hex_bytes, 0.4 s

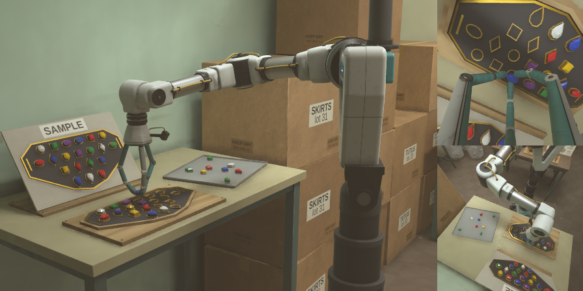R -234 524 1617, 1 100 0, -59 0 -81, 17, tips 0 -14 199, 13 8 199, -12 8 199. Base. Camera 569, 0 23 97, 100 0 0

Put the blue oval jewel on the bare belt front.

7FD80C8048007ED804FDB800800800800800800800800800800800800
